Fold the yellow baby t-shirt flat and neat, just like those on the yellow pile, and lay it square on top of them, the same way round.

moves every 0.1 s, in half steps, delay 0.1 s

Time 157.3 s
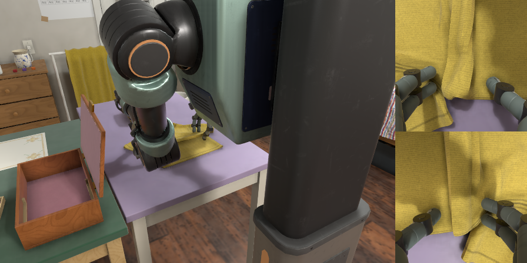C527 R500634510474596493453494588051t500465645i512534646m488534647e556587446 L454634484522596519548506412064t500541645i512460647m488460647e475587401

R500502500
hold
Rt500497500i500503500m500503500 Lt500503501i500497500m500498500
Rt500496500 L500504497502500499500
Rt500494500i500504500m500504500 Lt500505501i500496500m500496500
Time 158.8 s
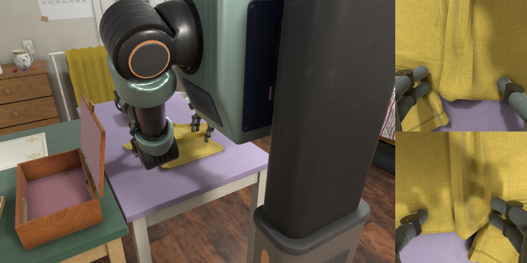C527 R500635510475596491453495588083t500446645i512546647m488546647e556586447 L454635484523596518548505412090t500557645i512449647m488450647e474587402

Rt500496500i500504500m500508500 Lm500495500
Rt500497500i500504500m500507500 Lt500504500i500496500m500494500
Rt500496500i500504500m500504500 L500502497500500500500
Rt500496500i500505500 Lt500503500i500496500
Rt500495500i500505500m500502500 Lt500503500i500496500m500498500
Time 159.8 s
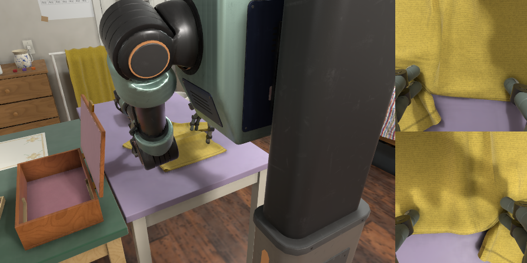C527 R500635509475596491453496588106t500436644i512559647m488559647e556586447 L454635484524596517548504412110t500566645i512439647m488438647e474587402

R502498499t500494500i500505500m500506500 Lt500504500
Rm500506499 L500500497t500505499i500496499m500493499
R502498496t500494500i500505500m500508499
Rt500497500m500504500 Lt500504500i500496500m500496500
Rt500497500i500505500m500504500 Lt500502500m500499500
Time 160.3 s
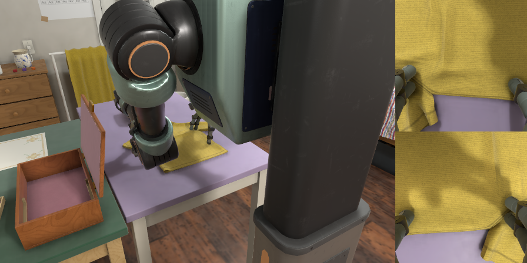C527 R501635509475596491453496588121t500429644i512565647m488567646e556587446 L454635484524596517548504412122t500571644i512434646m488431646e474587402

Li500496500m500498500
R502500499499500498500t500499501i500504500m500503500 Lt500500501
Ri500503500 Lt500501501i500496500m500496500
Rt500500502i500504500m500504500 Lt500500502
R500498497t500502502i500503500 L502500499500500500500t500499501
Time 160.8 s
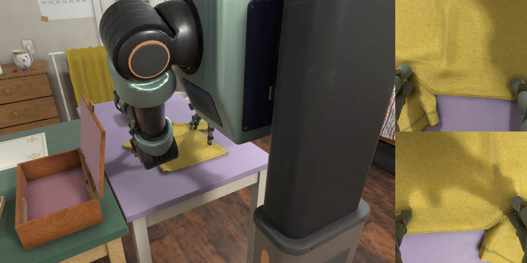C527 R501635509476597490453497588126t500427645i512572647m488572646e555586447 L454635484524596517548504412126t500573645i512428646m488426646e474586402

Rt500503502 Lt500498501m500501500
Lt500498501m500502501
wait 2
R500496500 L502496499
R500484500e500484500 L502484499e500484500
R502466499e500466500 L502466499t500499500e500466500
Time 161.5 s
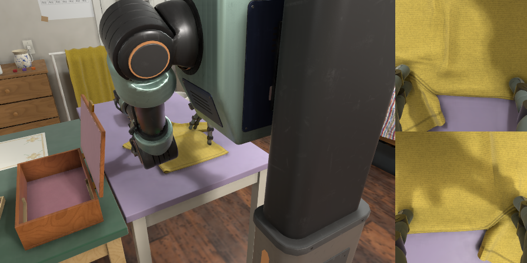C527 R501634509476597490453498588126t500428647i512574647m488574646e555585447 L454634483524596516548503412126t500572647i512427647m488427647e474585402

R500450497t500498499e500456500 L500450500t500501499e498456501
R502446496t500496498e498456501 L500446497t500502499e498456504
R500450497e500456503 L502450499e497456503
R500456500e500456503 L502456499e497456503
R500462500t500499500e500456503 L500462500t500501500e497456503
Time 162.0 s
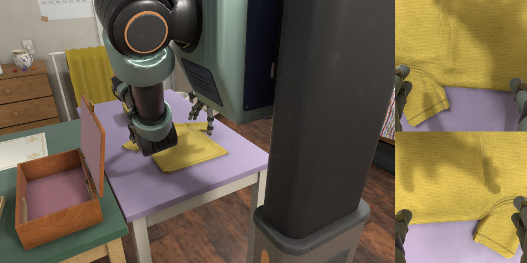C527 R501621509476597490453497588126t500426645i512574647m488574646e555573447 L454621484524596517548504412126t500573646i512427647m488427647e474574402

R502476499e501464502 L499476498e496462501
L500492497
hold
hold
hold
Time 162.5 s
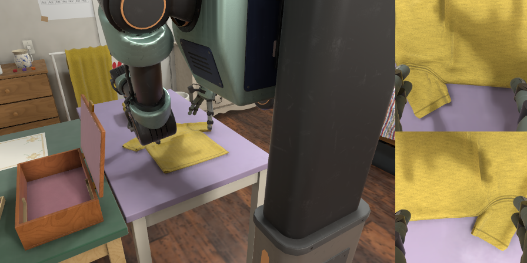C527 R501618509476597490453497588126t500425646i512574647m488574646e555569447 L454618484524596517548504412126t500574646i512427647m488427647e474569402

hold
R504494499502500499500t500507500i500492500m500492500 L500496503498500501500t500493500i500508500m500507500
R509494498502500496500t500512500i500488500m500487500 L498494510497500503500t500489500i500512500m500511500
R511494498502500493500t500511500i500489500m500488500 L497492515495500504500t500489500i500511500m500511500
R513494500503500492500t500509500i500489500m500489500 L497492518494500505500t500491499i500511499m500510499
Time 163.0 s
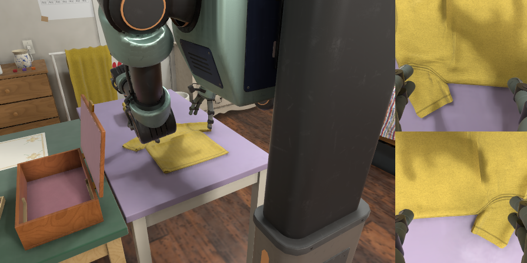C527 R502617509478597491453497588114t500434646i512565647m488564647e555569446 L453617485523596515548503412112t500566646i512436647m488436647e473567405

R514492501503500492500t500507500i500489500m500488500 L494492521495500507500t500494499i500511499m500510499
R514490501502500490500t500506500i500489500m500488500 L494492521495500507500t500495500i500511500m500511500
R514490501502500490500t500506500i500489500m500488500 L496490520495500507500t500494500i500512500m500512500
R513492500503500492500t500506500i500489500m500488500 L496490520497502505500t500493500i500513500m500512500
R513494500502500493500t500507500i500489500m500488500 L496492517495500504500t500492500i500512500m500512500
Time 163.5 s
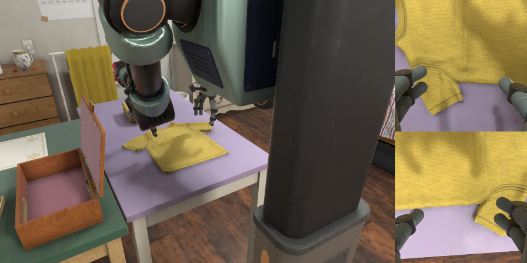C527 R506615510486599494453499588088t500444646i512549647m488548647e554569445 L451615491517598510547501412087t500556646i512452647m488452647e472562412

R510494499500500494500t500508500i500489500m500488500 L496494511497500503500t500492500i500512500m500512500
Rt500509500i500488500m500488500 L500496506t500491500i500512500m500512500
R503498497t500509500i500488500m500488500 Lt500491500i500512500m500512500
Rt500509500i500488500m500488500 Lt500491500i500512500m500512500
Rt500509500i500487500m500488500 Lt500490500i500512500m500512500
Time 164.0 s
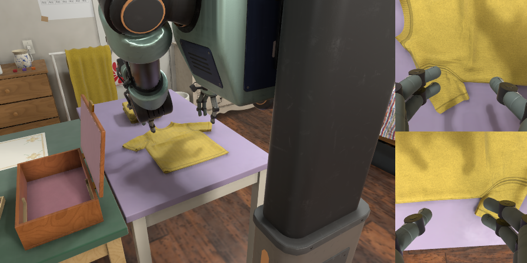C527 R507615510489599494452500588059t500456646i512533647m488531647e554569445 L451615494516598508547500412057t500543646i512470647m488469647e471560414

Rt500511500i500487500m500488500 Lt500488500i500512500m500512500
Rt500512500i500489500m500495500 Lt500488500i500505500m500505500 B499495500
Rt500513499i500494499m500494499 L502498499498500501500t500488500i500505500m500505500 B497486500
Rt500514499i500496499 L504496499t500487500m500504500 B494475500
R508498501501500502500t500505499i500497499m500498499 Lt500497499m500503499 B491465500
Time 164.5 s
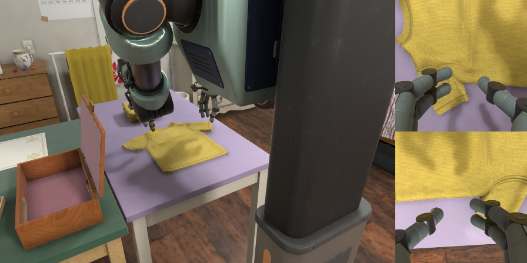C527 R510615511490599494452500588029t500472646i512518647m488519647e559569447 L453615494516598508547500412029t500527646i512482647m488480647e477560416

Rt500509497i500492498m500492498 Lt500490496i500509497m500510497 B489456500
Rt500505500i500499500m500499500 Lt500497500i500501500m500501500 B487449500
Rt500504501i500501501m500500501 Lt500489497i500507498m500507498 B486442500
Rt500502501 Lt500483494i500511496m500511496 B485438500
Rt500506498i500496499m500496499 Lt500501501i500498501m500498501 B484436500
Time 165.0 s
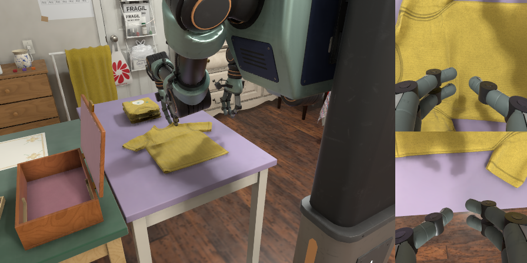C527 R537615518489599495452499588017t500481645i512515646m488515646e588569454 L481615501516598508547500412011t500516644i512488645m488488645e505560423

Rt500501500i500501500m500501500 Lt500505503i500494502m500494502 B484437500
B484436500
Lt500504502i500495501 B485439500
B486445500
B488451500
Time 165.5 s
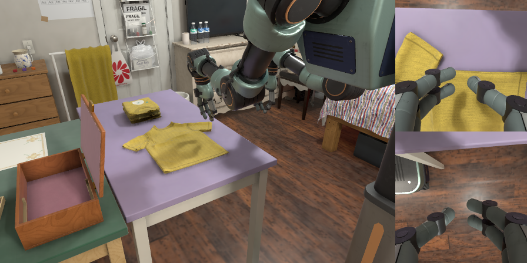C527 R573615527489599495452499588016t500483645i512516646m488516646e622569463 L516614510515599508547500412016t500517645i512484646m488484646e539560432

B490459500
B492467500
B494477500
B497487500
B499495503
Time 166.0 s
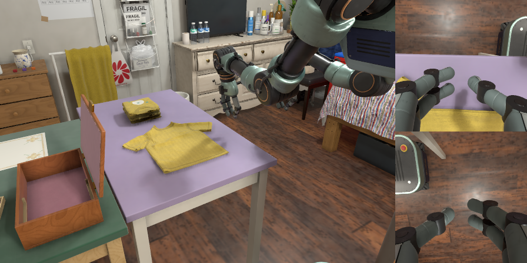C527 R591615532489599495452499588016t500483645i512516646m488516646e638569467 L535615515515599508547500412017t500517646i512484646m488484646e555560436

B501493510
B502485520
B503475531
B504465542
L510496502 B505457551
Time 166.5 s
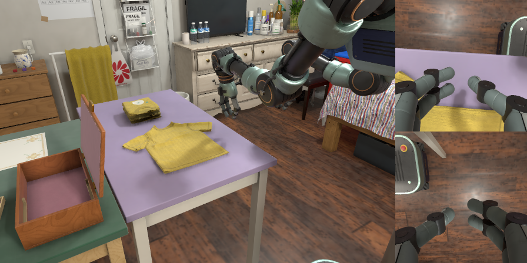C527 R587615533490599494446500584016t500483645i512516646m488516646e639569474 L532615512515598509554500416017t500517646i512484646m488484646e560560436

B507452559
B508447567
B509444571
B509441575
B510438578
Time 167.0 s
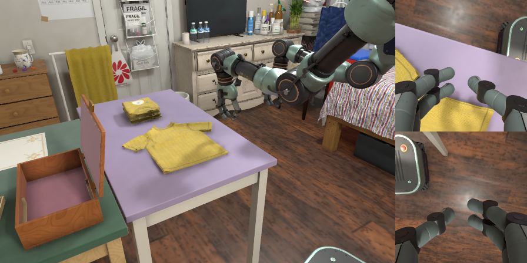C527 R577615539491599492427500569016t500483645i512516646m488516646e642569494 L529615505512598512572500431017t500517646i512484646m488484646e574560437

B510438578
B510439576
B509442572
B509445570
B508452561
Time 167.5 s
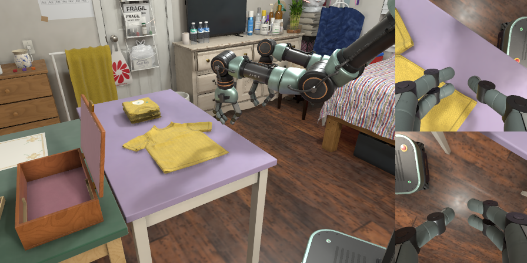C527 R564615542494599489411500545016t500483645i512516646m488516646e638569517 L527615496508599515589500455017t500517646i512484646m488484646e590560444

B506457554
B505464546
B503473535
B502481525
B501489514
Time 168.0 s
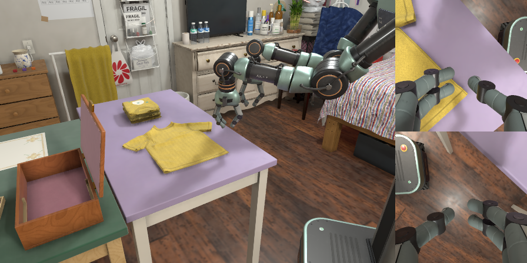C527 R555615542496599488404500528016t500483645i512516646m488516646e633569529 L527615490505599516596500471017t500517646i512484646m488484646e597560449

hold
hold
hold
hold
hold
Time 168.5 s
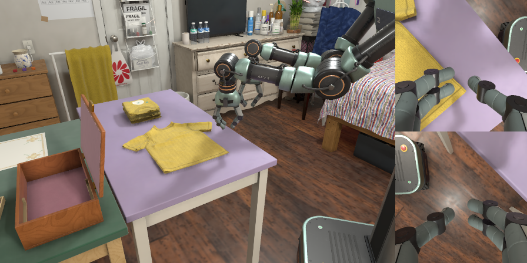C527 R554615541496599488404500527016t500483645i512516646m488516646e633569530 L526615489505598517596500472017t500517646i512484646m488484646e598560449

hold
B500498502
B501492508
B503483518
B506474529
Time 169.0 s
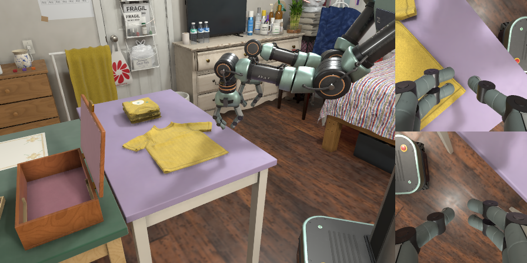C527 R553614541496599489403499525016t500483645i512516646m488516646e632569532 L527615488505598517597500474017t500517646i512484646m488484646e599560450

B508465539
B510457547
B511450554
B513445561
B514441566
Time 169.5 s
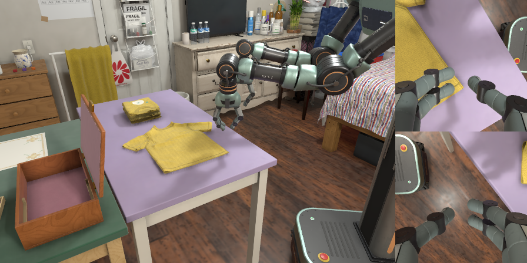C527 R543615542499599488400499508016t500483645i512516646m488516646e621569548 L526615486502598517600500491017t500517646i512484646m488484646e604560462

B515438570
B516434573
B517433574
B517433574
B516435573
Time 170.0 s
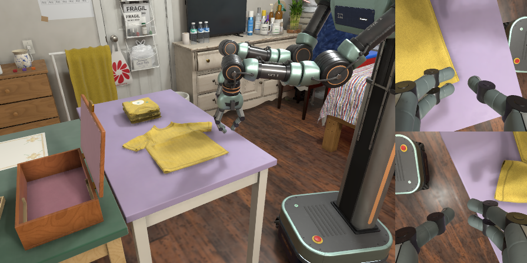C527 R528615541502599488402499481016t500483645i512516646m488516646e601569567 L526614482497599517598500518017t500517646i512484646m488484646e608560479

B515439568
B514444563
B512450556
B510455550
B508464540
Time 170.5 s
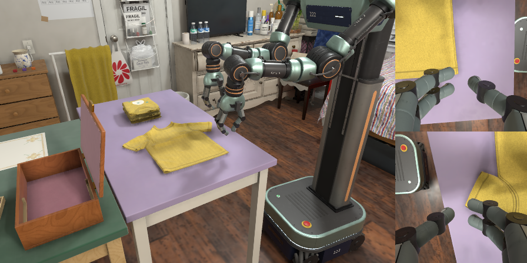C527 R514615536505599489409500458016t500483645i512516646m488516646e580569579 L527615478493599516591500542017t500517646i512484646m488484646e607560495

B506472532
B504480523
B502490512
hold
hold
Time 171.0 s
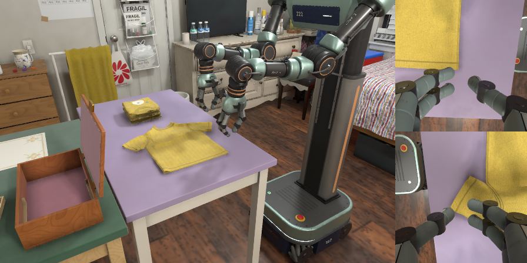C527 R510615533506599489413500450016t500483645i512516646m488516646e574569581 L528615477492599515587500550017t500517646i512484646m488484646e606560499

hold
hold
hold
R498506504 L495504504
R497512503501500502500 L491512502499500498500
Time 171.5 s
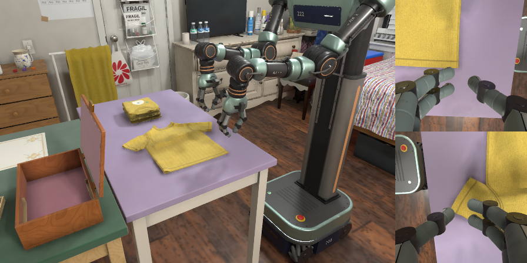C527 R510615533506599489413499450016t500483645i512516646m488516646e574569581 L528615476492599515587500549017t500517646i512484646m488484646e606560499

R498518501 L490518503497500500500
R497522503504500502500 L487522503497500500500
R495528504 L487526503496500498500
R494528502504502502500 L487526503496500498500
R497532505 L488530505496500498500
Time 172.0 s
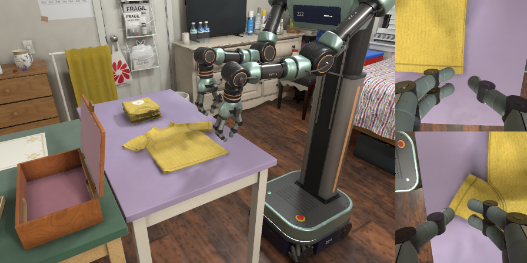C527 R509621533505600492413500450016t500483645i512516646m488516646e573568581 L524621477493599513587500549017t500517646i512484646m488484646e602556498

R498532504503500503500 L491532502496500498500
R500532506503500503500 L494532502496500498500
R501530504504500502500 L497530503494500500500
R501528504504500502500 L498528504494500500500
R500524503 L500524503496500498500
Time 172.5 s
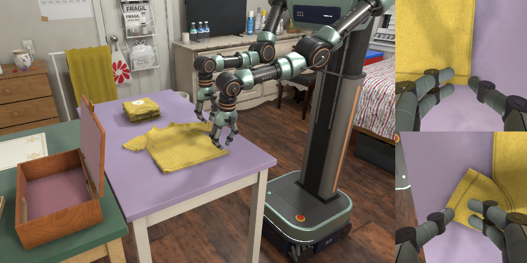C527 R508631534503600496413501451016t500483645i512516646m488516646e572568581 L522631478495600508587500549017t500517646i512484646m488484646e597550496

R500520503501500502500 L501520502496500498500
R500514503 L503514500
R501506502 L504506502
hold
Lm500498501
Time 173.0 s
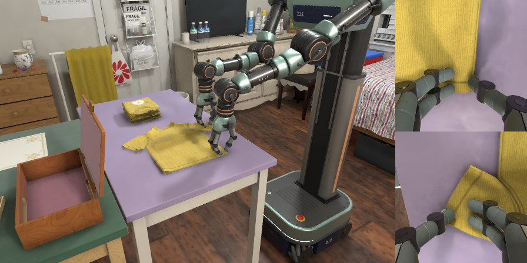C527 R507635535502600496413500451016t500483645i512516646m488516646e572568582 L521635478496600506587501549016t500517646i512484646m488485646e594546494

Rt500499500m500501501
Lt500499500
Rt500505499i500496499m500498500 L504500502t500495498i500503499m500502500
R500502500t500511496i500492497m500493497 L503502500t500489496i500507498m500506498
R499502498t500518492i500486495m500487495 L502502499t500483492i500513495m500511496
R499502498t500522489i500482493m500482493 Lt500479489i500517493m500516493e474456482
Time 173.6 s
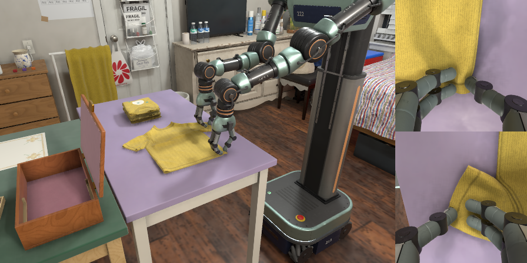C527 R507635535502600497413500451001t500492642i512510644m488510644e571568581 L520635477496600506587501549001t500508642i512489644m488490644e592542493

R499498498 L506498500t500483491i500515494m500514495
R500496500t500511495 Lm500512496
R500496500t500507497i500491497m500494498 Lt500492497
R499498498t500506498i500492497m500496499 L508496501i500507497
R499498498m500495499 L507496499i500507498m500508497e504510502
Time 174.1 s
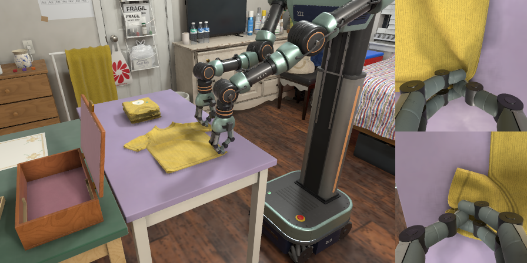C527 R506635534502600496413500451000t500500639i512504643m488502642e570567581 L520635477496600506587500549000t500499639i512498642m488497642e590539492

R499498498t500509496i500489496m500493497 L507496499t500490495i500509496m500510496e510520505
R499498498t500513493i500486494m500489495 Lt500489494i500511495m500512495
R499498498i500485493 L506496500t500488493i500512494e489482494
R500498500t500514492m500488495 Lt500487492m500513494
Ri500485492m500488494 Li500512494
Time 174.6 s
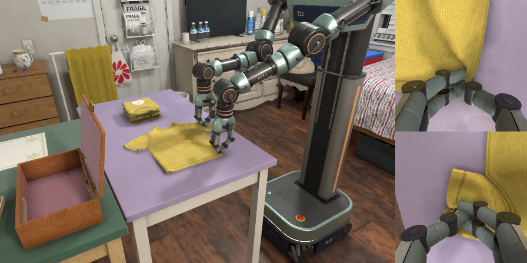C527 R505635534502600496413500451000t500501640i512503644m488501643e569567581 L520635477496600506587500549000t500499640i512498643m488498643e590539491

Li500512494
Rt500514491i500485492 Lt500486492
hold
Li500513493m500513493
Lt500486491
R500488500t500514491 L504492502m500514493e511522506
R500478500 L505484503501500502500e523546514
R500474500 L507480502e525542513
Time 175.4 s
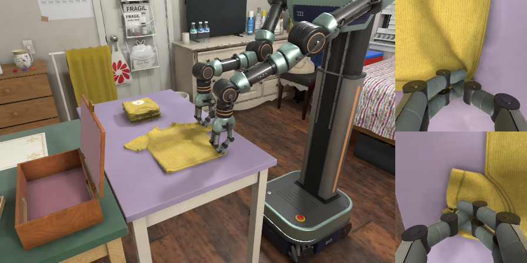C527 R505634534502600496413500451000t500502640i512503644m488501643e569567581 L520634477496600506587500549000t500498640i512498643m488498643e593544493

R500474500 L507480502501500502500e514522507
R499476498497500500500 L504482502504500502500e507512502
R499478498 L504482502t500485491
R500486500
hold
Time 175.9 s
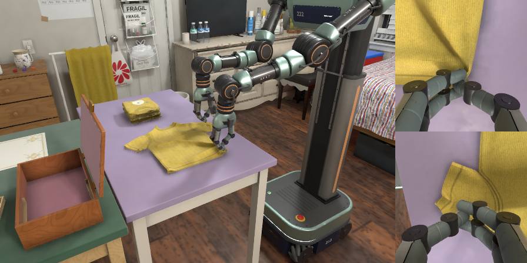C527 R504628533502600495413500451000t500502640i512503644m488501643e569567581 L521630477495600509587500549000t500498640i512499643m488498644e597549495

Li500514493m500514493
Rt500509495i500489495m500492496 Lt500485490
Rt500503498i500494498m500497499
Rt500497501i500499500m500502501 Lm500515492
Rt500492504i500503502m500506503 Li500514492
Rt500493503m500506502 L504496499
Rm500506502
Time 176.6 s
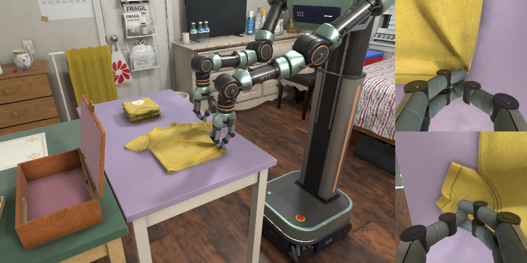C527 R504628533503600495413500451000t500499641i512505646m488503645e569567581 L521630477495600509587500549000t500498641i512499644m488498644e597549495

Rt500494502
L504498502
Rt500502499i500497498m500498499
Rt500505498i500495498m500496498
R503498500t500502499i500499499m500498499
